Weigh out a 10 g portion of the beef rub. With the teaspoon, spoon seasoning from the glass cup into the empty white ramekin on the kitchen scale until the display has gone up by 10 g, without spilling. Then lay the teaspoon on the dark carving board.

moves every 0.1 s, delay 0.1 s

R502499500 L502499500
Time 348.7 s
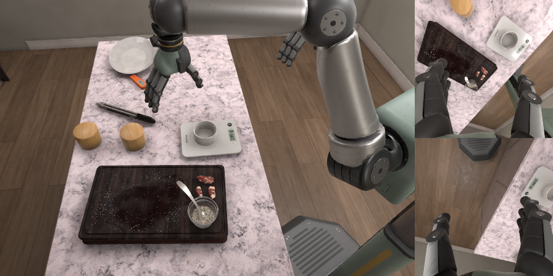C550 R580642466500600501416501446126t500425645i523574647m500574647r477574647e657568450 L478632400501600500584499554126t500576645i523426647m500426647r477426647e555565376

R502498500 L502497499
R502494499e498496500 L502494499e498496500
R502489499e498490501 L502489499e498490502
R502484499e498485501 L502483500e498485502
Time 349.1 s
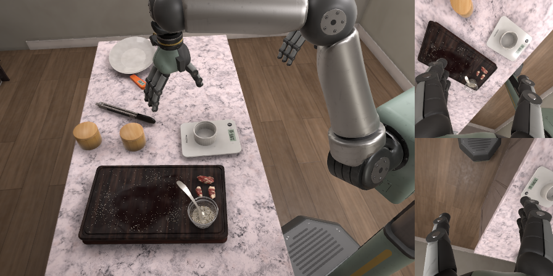C550 R580639466500600501416501446126t500425645i523574647m500574647r477574647e657566450 L478629400501600500584499554126t500576645i523426647m500426647r477426647e555563376

R502480499e497482500 L502479500e497482500
R502475500e497479498 L502475500e497480498
R501473500e497478496 L502473499e496479496
R502475499e497479497 L502474499e497480497
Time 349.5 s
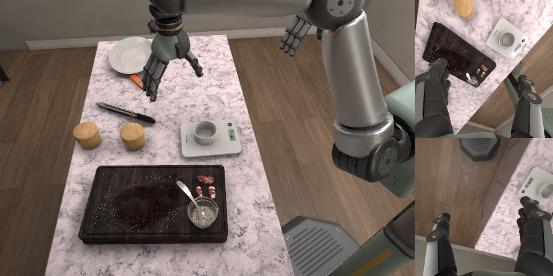C550 R580629466500600501415501447126t500425645i523574647m500574647r477574647e657557449 L478619400501600500584499554126t500576645i523426647m500426647r477426647e554554375

R502477499e498480499 L502477499e497480499
R502479500e498480500 L502478500e497481500
R502479500e498480500 L502478500e497480500
R502480500e498481501 L502480500e498481501
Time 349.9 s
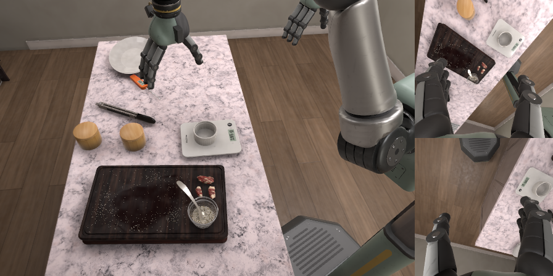C550 R580621466500600501416501447126t500425645i523574647m500574647r477574647e657550449 L478611400501600500584499554126t500576645i523426647m500426647r477426647e554547375

R502479499e498481500 L502479499e498481501
R502480499e498481500 L502479499e498481501
R502479499e497481500 L502478499e497481500
R502478500e497480500 L502478500e497480500
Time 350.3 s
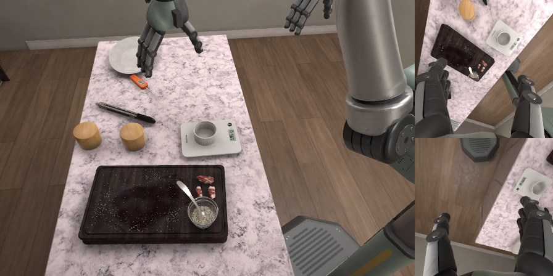C550 R580611466500600501416501447126t500425645i523574647m500574647r477574647e657538449 L478601400501600500584499554126t500576645i523426647m500426647r477426647e554536375

R502478499e497480500 L502478500e497480500
R502479499e498480500 L502478500e498481500
R502480500e498481500 L502479499e498481501
R502478500e497480499 L502478499e497480500
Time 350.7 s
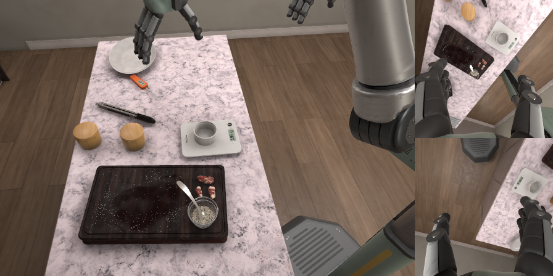C550 R580603466500600501416501446126t500425645i523574647m500574647r477574647e657532449 L478593400501600500584499554126t500576645i523426647m500426647r477426647e554529375

R502478499e497480500 L502478499e497481500
R502478499e498480500 L502478500e497481500
R502479500e498481500 L502478500e498481501
R502480500e498481501 L502479500e498481501
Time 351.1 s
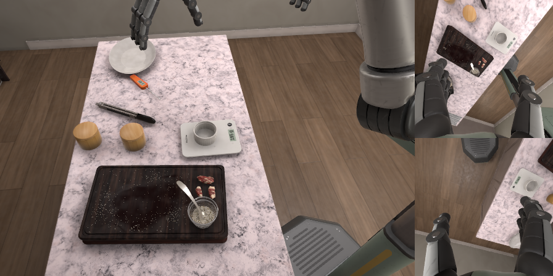C550 R580592466500600501416501447126t500425645i523574647m500574647r477574647e657520449 L478582400501600500584499554126t500576645i523426647m500426647r477426647e554517375

R502483499e498482503 L502483499e499482504
R502487499e498485504 L503487499e499485506
R502493500e498492502 L503493499e498492504
R502498500 L502497500
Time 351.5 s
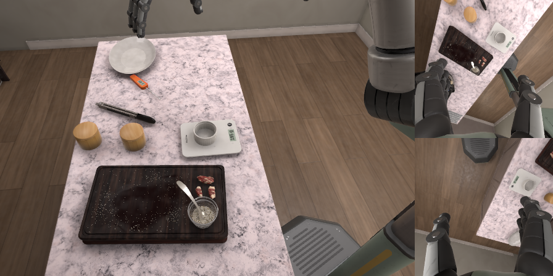C550 R580587466500600501416501447126t500425645i523574647m500574647r477574647e657514450 L478577400501600500584499554126t500576645i523426647m500426647r477426647e555511376

hold
hold
hold
hold
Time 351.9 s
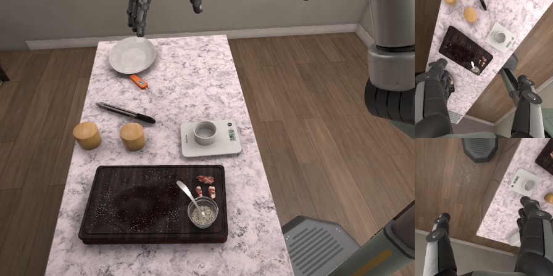C550 R580587466500600501416501446126t500425645i523574647m500574647r477574647e657513450 L478577400501600500584499554126t500576645i523426647m500426647r477426647e555510376

L499495497492500502500t500497500i500503500m500503500r500503500
L495491495484499503500t500493500i500507500m500507500r500507500
L493490495481499504500t500491500i500509500m500509500r500509500
L492491494481500504500t500490500i500510500m500510500r500510500
